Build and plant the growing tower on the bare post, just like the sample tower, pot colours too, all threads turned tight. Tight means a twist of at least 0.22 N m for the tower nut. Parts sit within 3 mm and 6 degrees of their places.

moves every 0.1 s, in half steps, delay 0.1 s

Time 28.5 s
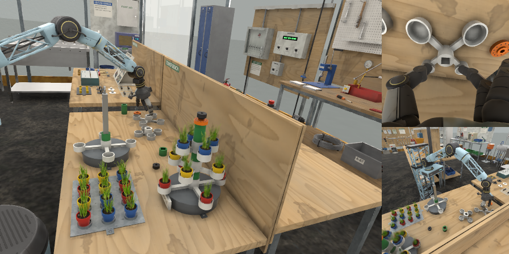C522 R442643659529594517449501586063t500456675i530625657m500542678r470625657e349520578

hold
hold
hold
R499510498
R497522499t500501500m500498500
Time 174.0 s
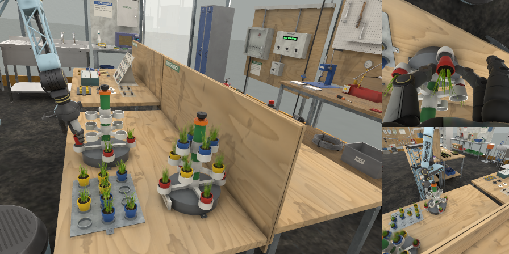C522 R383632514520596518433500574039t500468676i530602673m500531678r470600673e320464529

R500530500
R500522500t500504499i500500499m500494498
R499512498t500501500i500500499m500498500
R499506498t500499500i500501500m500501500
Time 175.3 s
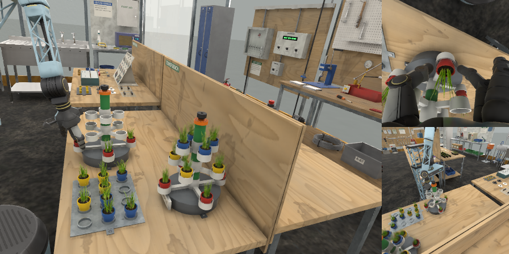C522 R383639514520596519433499574058t500458676i530615665m500540678r470616664e328468531

R493470495i500507494r500506495
R487446484i500505495
R482428469i500502498r500504496
R486424456500498500500i500504496
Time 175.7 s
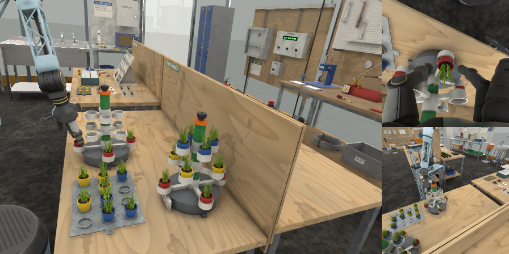C522 R381631512520596519433499574059t500457676i530621660m500540678r470622660e321464528

R499434442502494499500i500503497
R515452429503490496500i500505496r500504496e483488473
R532474423504486495500e526508484
R542490420504484495500
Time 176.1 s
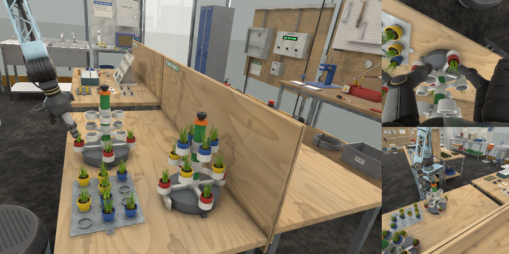C522 R382618499521595522429499570059t500457676i530621660m500540678r470622660e310457520

R549504420506482495500i500503497
R549512425506480495500
R549518429506480495500
R552524428507480492500i500503497
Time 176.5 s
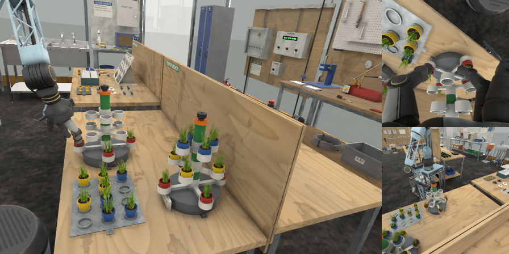C522 R393620481520593530419499558059t500457676i530622659m500540678r470622660e329465514

R558532425507480492500
R558542425508482494500
R550554436506484495500
R537564449504488495500
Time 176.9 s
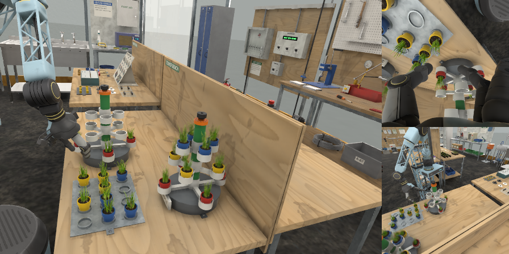C522 R403627468519591537412499547059t500457676i530622659m500540678r470622660e344475506

R521574471503494496500
R511572490
R504558500
R501536502
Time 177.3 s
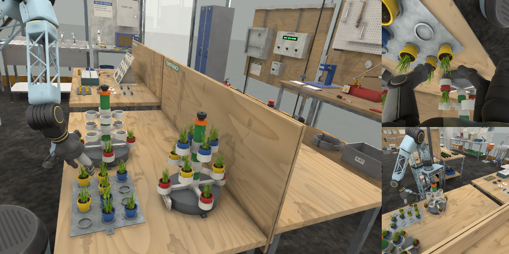C522 R408642462519590540410500543059t500457676i530622659m500540678r470622660e359488498

R499518503
R498506501
hold
hold
R500506500
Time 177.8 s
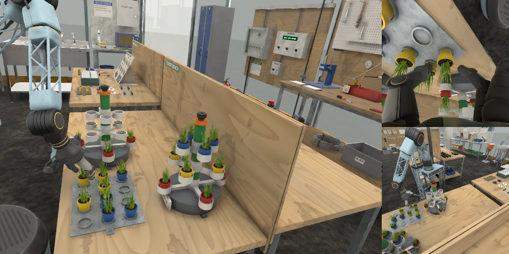C522 R408645462519590539410500544059t500457676i530622659m500540678r470622660e362491497

R500516500t500502500i500503498m500498500r500503497
R500522500t500505500m500495500
R498520501t500503499i500501499m500495499r500502498
R498516501t500501500i500501499m500499500r500503497
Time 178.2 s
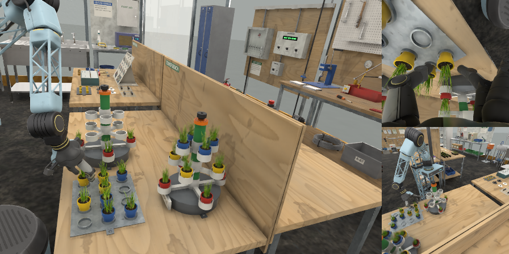C522 R408648462519590539410500544057t500459676i530623658m500539678r470621660e363493496

R500512500t500503500m500497500
R500508500t500506500m500496500
Rt500510500m500495500
Rt500505500m500495500
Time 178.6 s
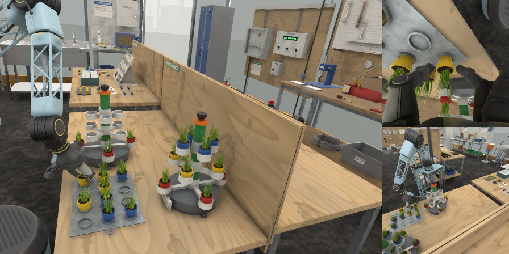C522 R407651463519590539410500544047t500463676i530624657m500534678r470620661e365494496

Rt500505500m500495500
Rt500501500m500499500
Rt500503499i500497502m500495498r500503498
R500496500t500505499i500493506m500493498r500498501
R500480500i500493506m500492498r500495504
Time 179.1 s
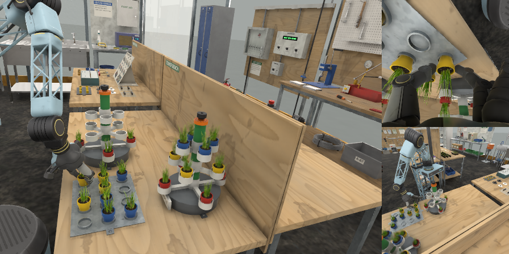C522 R407651463519590539410500544041t500467676i530624658m500532678r470621661e365494496

R496458502t500505499i500492506r500492506
R485434515i500492506r500492506e459452526
R476416533500498500500i500492506r500492506e440436536
R477400555500496500500i500492505r500492505e420424546
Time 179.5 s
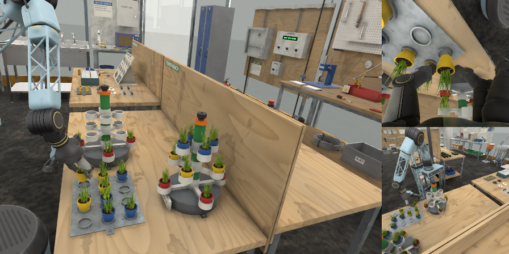C522 R406643463519590539410500544040t500468676i530614665m500531678r470614666e360488498

R481392571501492502500i500492505r500494504
R486392586501490502500
R492398592501490502500i500494504r500496502
R495414595501490502500
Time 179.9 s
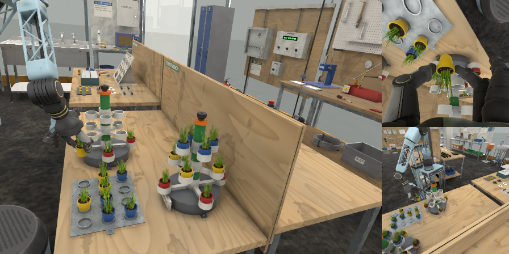C522 R402619480517590540408501539039t500468676i530605671m500531678r470606671e335468510

R497436594501492502500
R500470590i500499500r500497501
R503494580502498499500
R504514552
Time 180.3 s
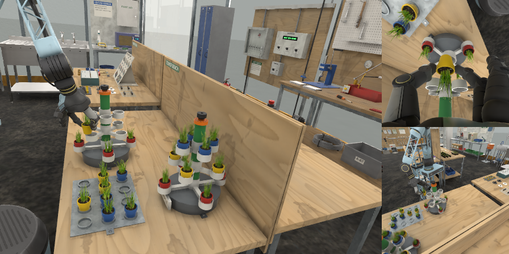C522 R401608499515590541406500535039t500468676i530601674m500531678r470602673e323462516

R503520523i500499500r500499501
R500516504
hold
R500500500
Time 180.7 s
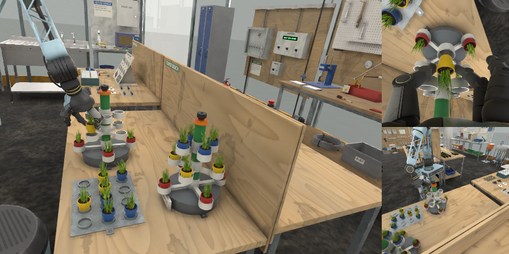C522 R402611504516590541406500535039t500468676i530600673m500531678r470601674e325463517

hold
hold
hold
R498506501
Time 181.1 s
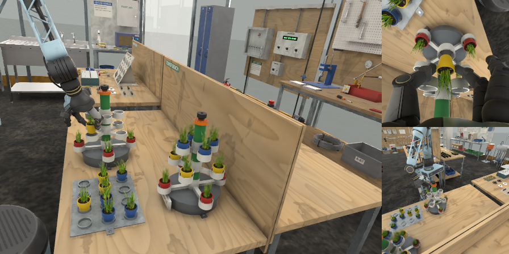C522 R402611504516590541406500535039t500468676i530600674m500531678r470600674e325463517

R499514503
R501524502
R500530500
R499530498
